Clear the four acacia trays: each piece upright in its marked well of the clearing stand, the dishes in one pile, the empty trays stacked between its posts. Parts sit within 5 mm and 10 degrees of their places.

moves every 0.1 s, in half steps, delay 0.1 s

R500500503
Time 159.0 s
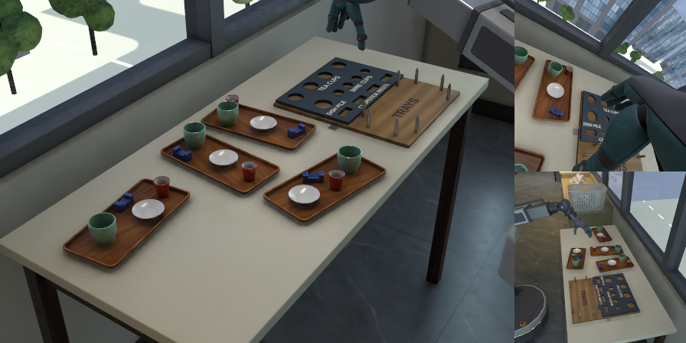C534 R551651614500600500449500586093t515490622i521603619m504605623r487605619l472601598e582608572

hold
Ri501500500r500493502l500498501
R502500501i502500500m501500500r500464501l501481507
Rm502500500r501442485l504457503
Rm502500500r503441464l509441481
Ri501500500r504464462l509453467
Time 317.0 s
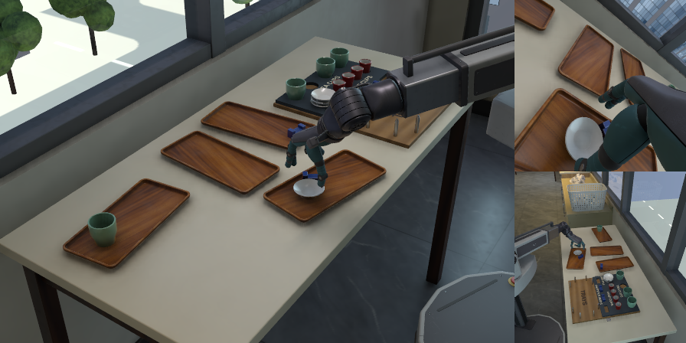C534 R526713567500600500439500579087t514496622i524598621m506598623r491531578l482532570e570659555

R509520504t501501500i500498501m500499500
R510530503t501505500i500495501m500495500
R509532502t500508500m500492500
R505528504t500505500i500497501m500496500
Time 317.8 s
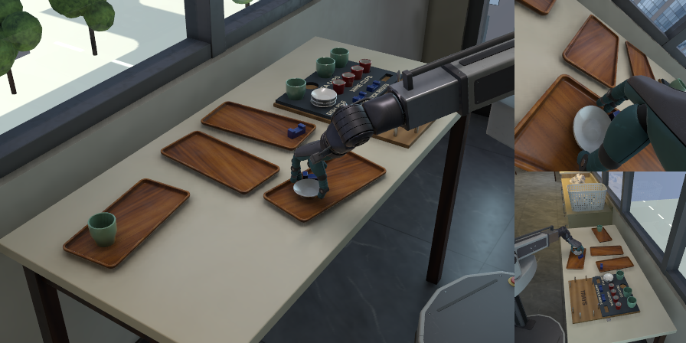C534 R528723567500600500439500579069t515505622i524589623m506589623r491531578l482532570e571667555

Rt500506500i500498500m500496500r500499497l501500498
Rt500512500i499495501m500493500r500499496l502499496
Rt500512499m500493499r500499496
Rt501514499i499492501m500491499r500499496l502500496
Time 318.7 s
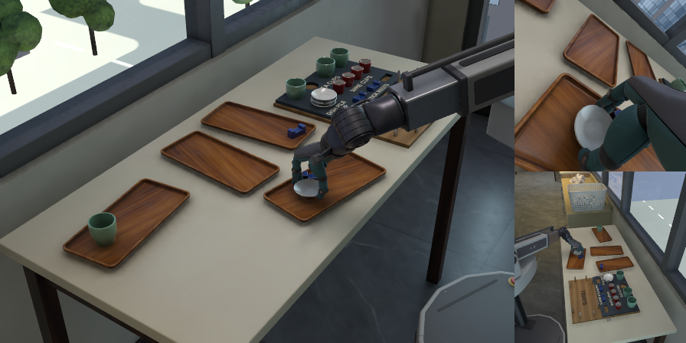C534 R528723567500600500439500579064t515508622i524587623m506587623r492529570l483530561e571667555

R500484503r500499496l501500498
R501470506
R502458517r500500497l500501499
R504450531t500513498i499493500m500492499
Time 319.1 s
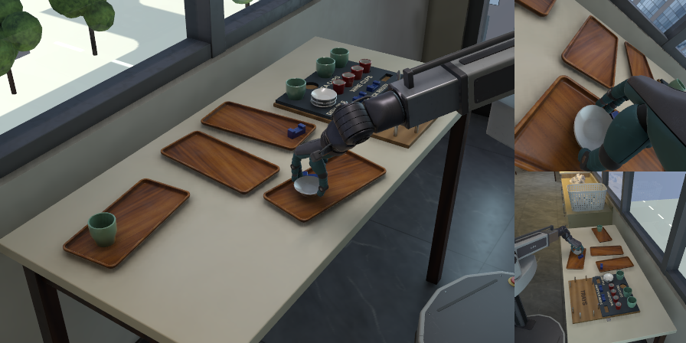C534 R528719568500600500439500579052t515516622i524583623m506582622r492528567l484530558e572663557

R509452554500502500500t500507499i499495500m500495500r500500497
R513460572500504500500t500489501i500502500m500501501r500501501l500500503
R509476552500504500500t500491501i501500500m500499501r499503513l499502514
R502492521t500496501i501498500m500496501
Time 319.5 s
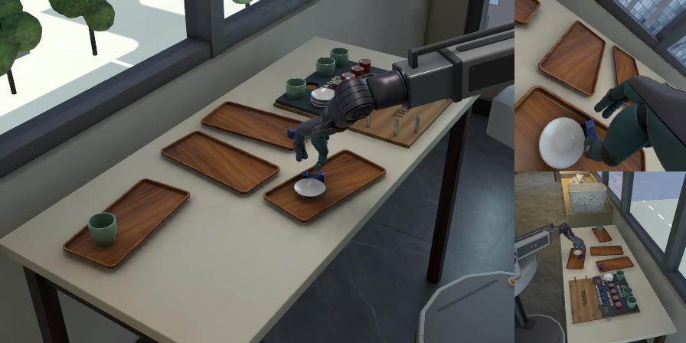C534 R530711578500600499440500580042t515521621i523579623m506577622r492528565l483531557e574657564

R499500504i500497500m500495500
Rt500503500i500496500m500495500
Rt500504500i500494500m500494500
R500498503t500498500i500503500m500507500
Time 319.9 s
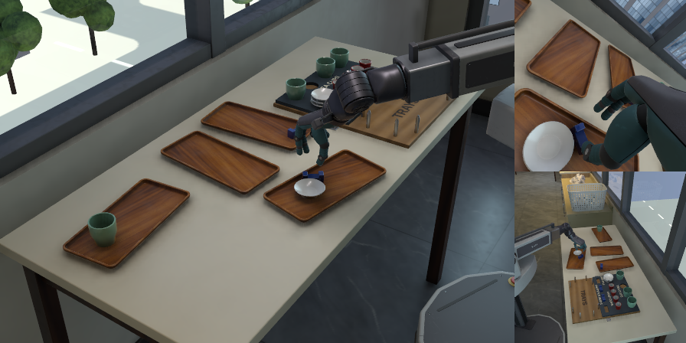C534 R530710580500600500441500581042t515517622i524576623m506572623r491531579l482533570e574656566

Rt500494500i500508500m500512500
R500496503t500490500i500512500m500515500
R500496503t500489500i500511500m500512500
R500496503t500489500i500511499m500511500
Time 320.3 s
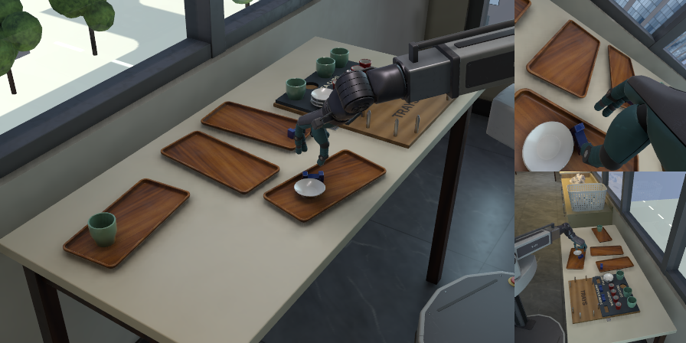C534 R530709580500600500441500581059t515511622i524585623m506585623r491531579l482533570e574656566

Rt500489500i500510498m500511500
Rt500491499i500508498m500509499
Rt500495500
Rm500502500
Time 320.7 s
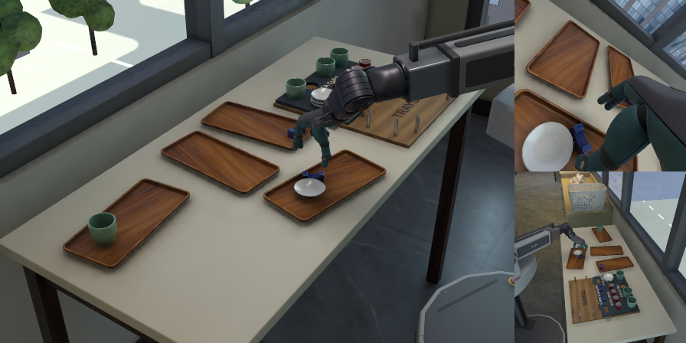C534 R530709580500600500441500581082t515499622i524596621m506597623r491531579l482533570e574655566

R502496501
R500486497500498500500
R500480490500496500500
R498482476500492500500
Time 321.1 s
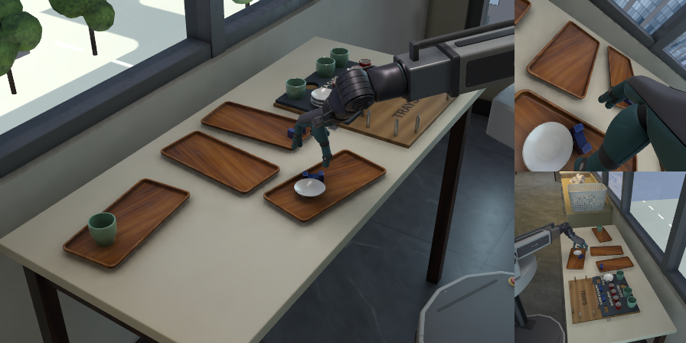C534 R530708580500600500440500580086t515497622i524598621m506599623r491531579l482533570e574655566

R496490465500486500500
R494502458500482500500
R496514459500484500500
R497526470500488500500
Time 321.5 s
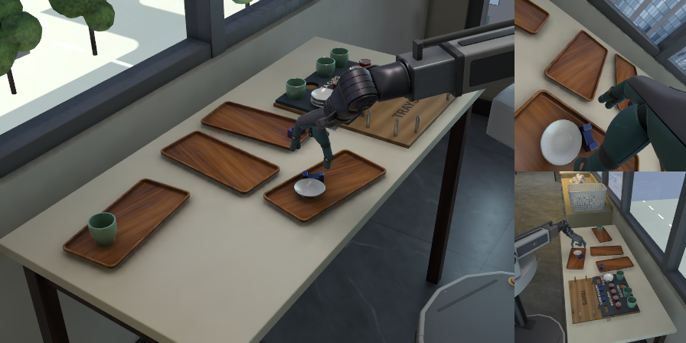C534 R529706573500600500433500574086t515497622i524598621m506599623r491531579l482533570e574653561

R499530482499492502500
R499528494
R500520500
R500510503498500499500
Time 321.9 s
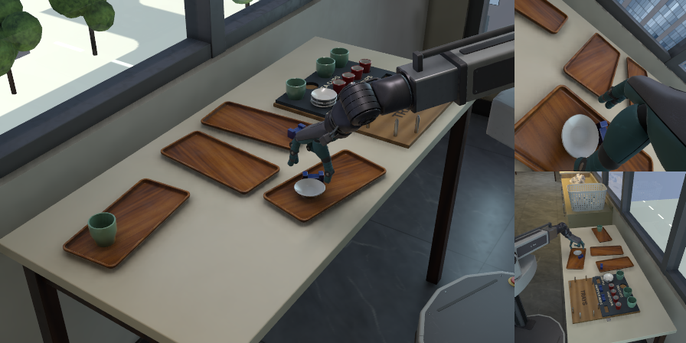C534 R528712568500600500429499570086t515497622i524598621m506599623r491531579l482533570e575658558

hold
hold
R502508504
R502520504i500498501m500499500
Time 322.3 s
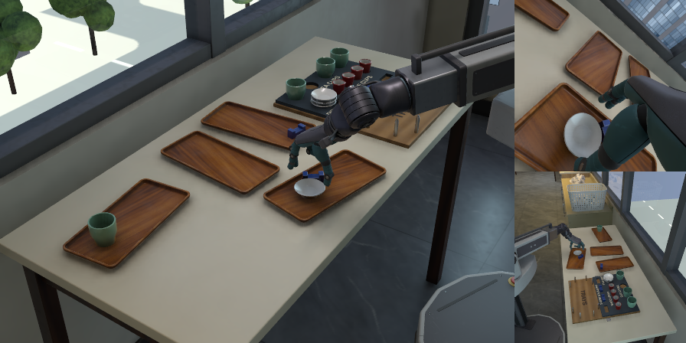C534 R528714568500600500429500570086t515497622i524598621m506599623r491531579l482533570e575660558

R500528503t500504500i500495501m500495500
R500530503t500507500m500492500
R500528503t500509500i500497501m500496500
R502524501t500503500i500497501m500495500
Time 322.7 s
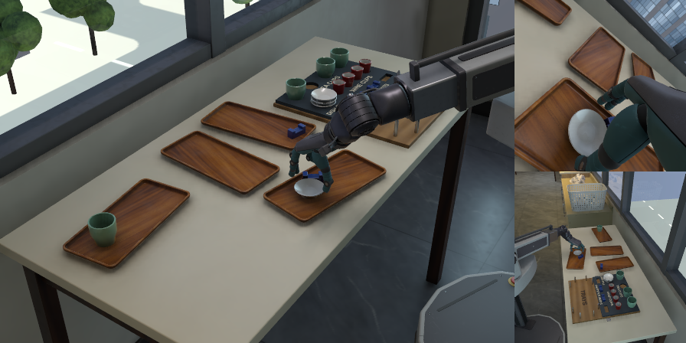C534 R528719568500600500429500570078t515500622i524593622m506594623r491531579l482533570e575664558

R502516501t500502500i500496501m500496500
R500512503t500502500
Rt500499500i500499500m500499500r500500499
Rt500504500i500497501m500497500r500500498l501499499
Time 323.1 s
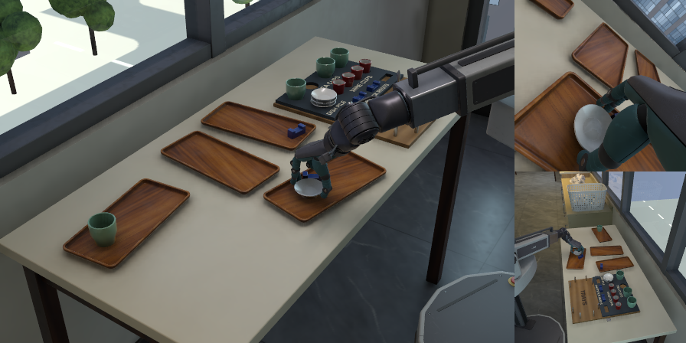C534 R528724568500600500429500570069t516505622i524589623m506589623r491531579l482533570e574667558

Rt500510500i500494501m500494500r500499496l501499497
Rt500514499i499493501m500493499r500499496l502499496
Rt500512499r500499496l502499496
Rt501513499i499493500m500493499r500499496l502500496
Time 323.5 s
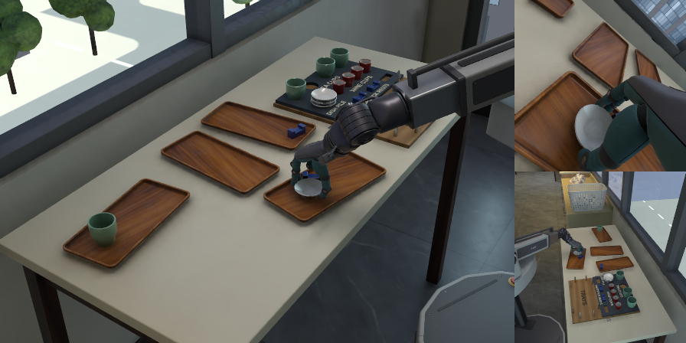C534 R528724568500600500429500570064t515508622i524587623m506587623r491530575l483531566e574667558

Rr500499496l501499496
Rr500499496l501499496
Rr500499496l500499496
R500496503r500499496
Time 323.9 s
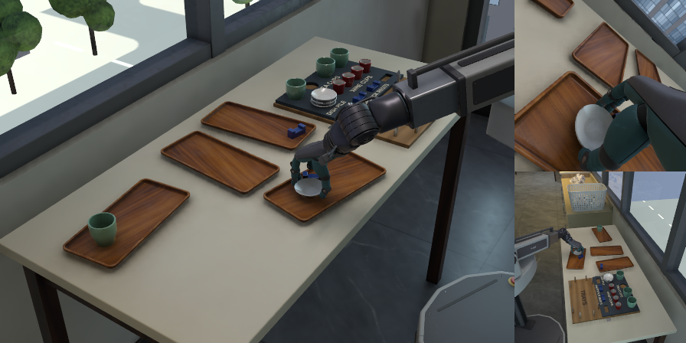C534 R528724568500600500429500570064t515508622i524586623m506587623r491529572l484530562e574667558

R500484503r500499496l500500498
R501470506r500500496l500501498
R504458515500502500500r500500496
R504452531
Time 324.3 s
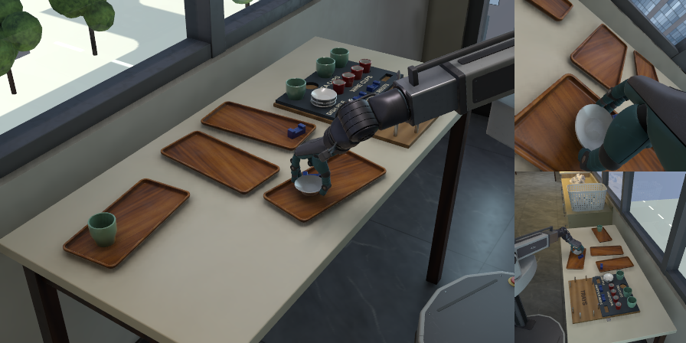C534 R529720568500600500429500570064t515508622i524586623m506587623r492528567l483531557e575663559

R509452554500504500500r500500497
R514456575500506500500
R518464596500510500500
R519470612500512500500
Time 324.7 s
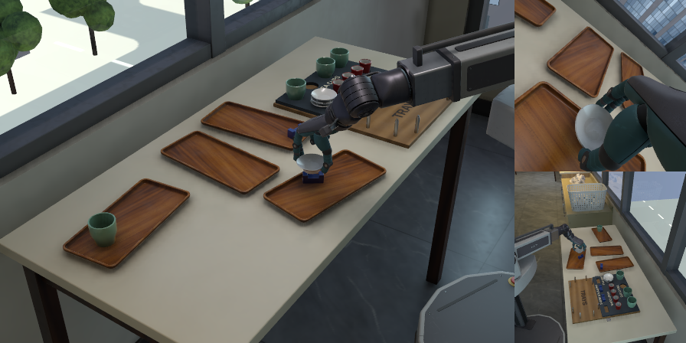C534 R530711578500600500431500572064t515508622i524586623m506586623r492528565l483531557e577657567

R519478619502514501500
R519482622502514501500
R519486624503514500500
R521490626501516498500
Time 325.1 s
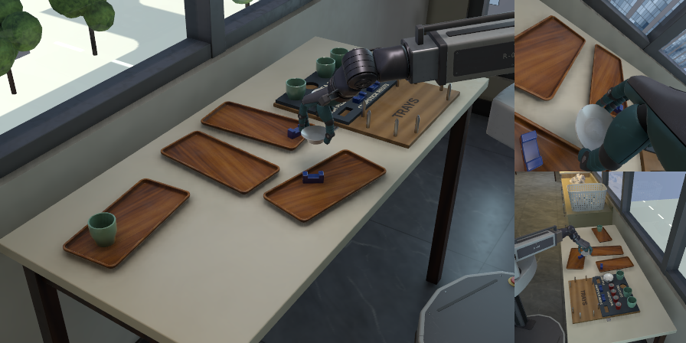C534 R534706603500600499438500578064t516508622i524586623m506586623r492528565l483531557e580653585

R522492624500516500500
R521494626502516501500
R521496626503514500500
R519498624503514500500
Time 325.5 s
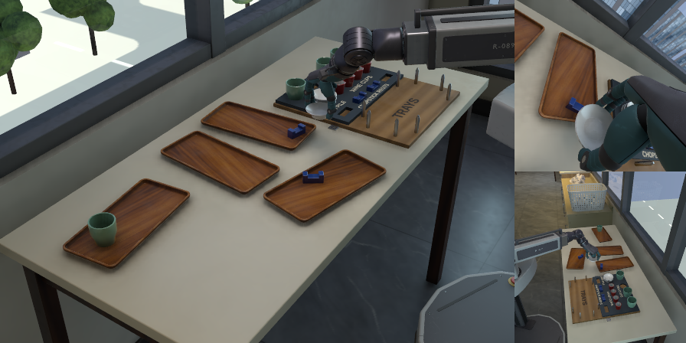C534 R539704629500600499447501585064t516508622i524586623m506586623r492528565l483531557e582651605

R520500620503514500500
R518502616500514500500
R517504605500512500500
R515508591503508500500
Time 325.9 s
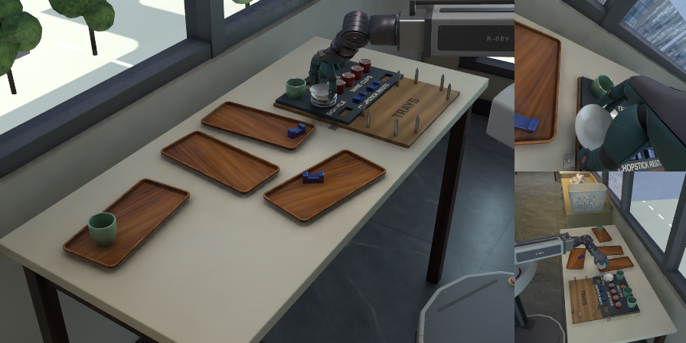C534 R543704657500600499457501590064t516508622i524586623m506586623r492528565l483531557e582651628

R512514571503506500500
R509518552502506501500
R504520531
R502520514
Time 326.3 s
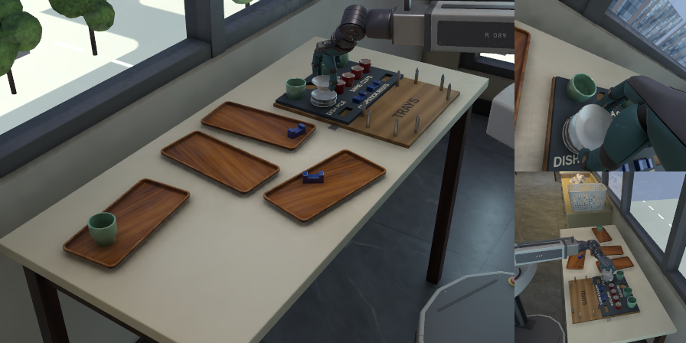C534 R546707670500600500461500592064t516508622i524586623m506586623r492528565l483531557e583653636

R501514506
hold
hold
hold
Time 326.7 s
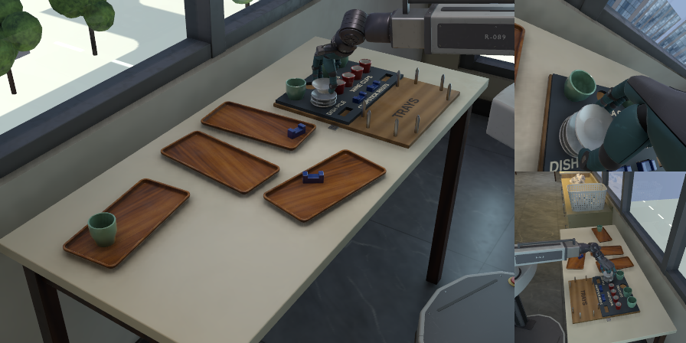C534 R546710671500600500461500592064t516508622i524586623m506586623r492528565l483531557e583656637

R500502503
R498506503
R498510503
R498510503
R499508502
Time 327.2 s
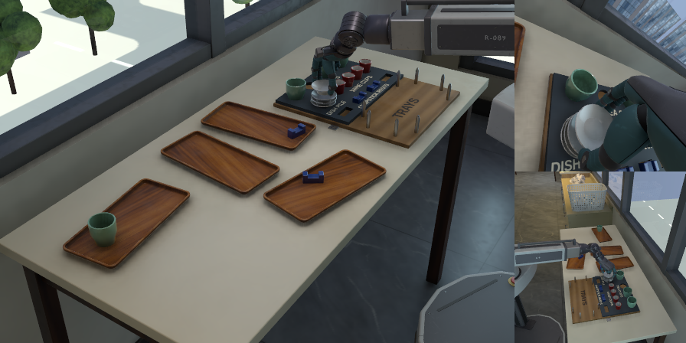C534 R545712672500600500461500592064t516508622i524586623m506586623r492528565l483531557e582658637

R500506503
R502508501
R500508503498500499500
R500508503
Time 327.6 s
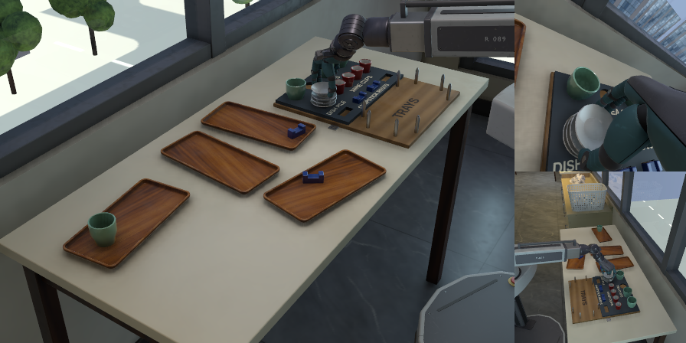C534 R545713671500600500461500592064t516508622i524586623m506586623r492528565l483531557e582659637

R500508503
R502508501
hold
hold
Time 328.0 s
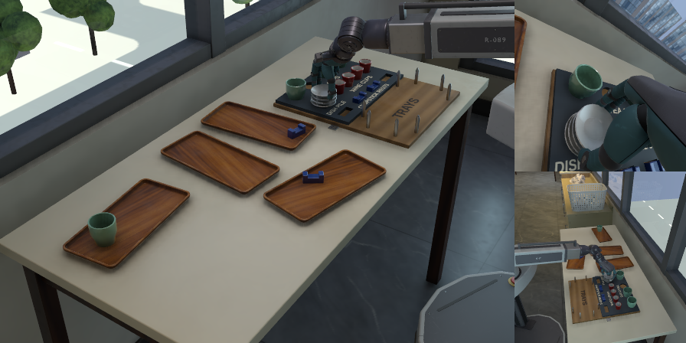C534 R545715671500600500461500592064t516508622i524586623m506586623r492528565l483531557e582660637

Rt500512499i500494501
Rt500506500i500497500m500497500r500500499
R500498503t500499500i500499500m500501500r500500499l500500499
Ri499500500r499500500l500500499
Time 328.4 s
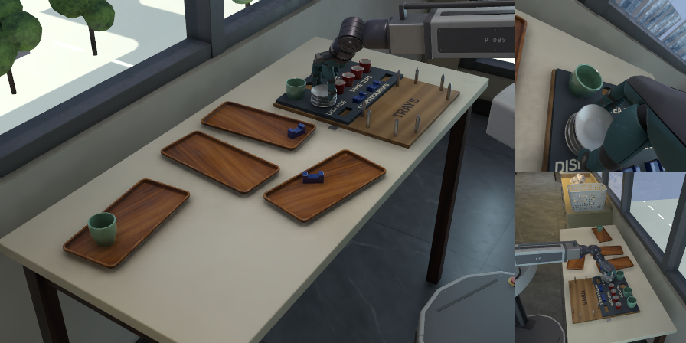C534 R545715671500600500461500592065t515507622i524587623m506587623r492528565l483531556e582660637

Ri500501500m500501500r499500500l500500501
Rt500499500i500501500m500501500r501500500l500500501
Rt500498500i500502500m500502500r501500500
R502498501t500495500i500505499m500505500r500500501l500500502
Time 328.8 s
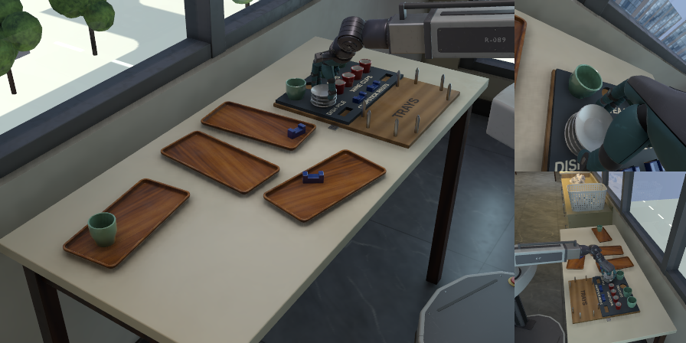C534 R545715671500600500461500592069t515505622i524589623m506589623r492528565l483531556e582660637

R502494501t500494500i500507499m500507500r499501505l500500507
R500484503i500505499m500505500r500501505l500500505
R499476502t500505500i500497501m500497500r500503510l500502512
R496472492500508500500
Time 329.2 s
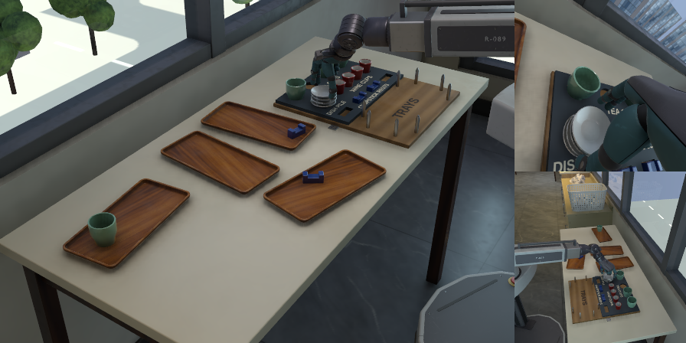C534 R545712671500600500461500592080t515500622i524595622m506595623r492529571l482531562e582659637

R489470482500518500500i500495501m500495500
R480476467500530500500m501500500
R476486459500540500500t500503500i500498500m500498500r500499499l500500501
R474494455500546500500t500498500i500501500r500499500
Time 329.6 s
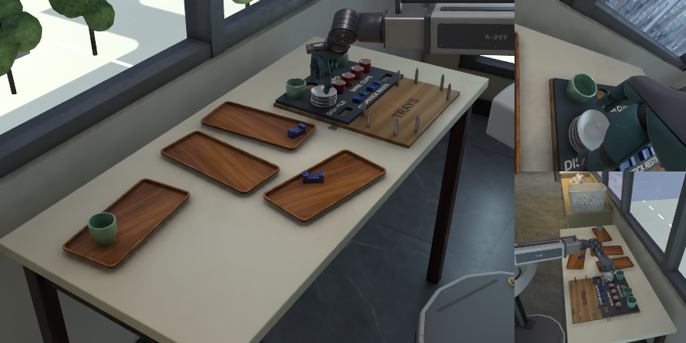C534 R541707665500600500481500598068t515507622i524589623m506590623r492532578l482532570e574654630

R474498458500548500500t500501500i500499500m500497500
R474500458500548500500t500504500i500497501r500500499
R476500459498546499500t500501499i500498500m500499500r500500499
R477502460498546499500t500502500i500499500m500498500
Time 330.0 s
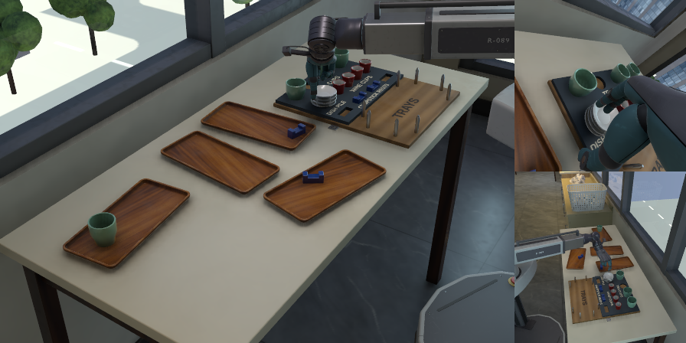C534 R536706655500600501516499599063t515509622i524587623m506588623r492531578l482532570e559653621

R476502462498546499500t500499500i500501500m500501500
R474504461500546500500m500501500
R476506459500548500500m500501500
R475508456497548500500
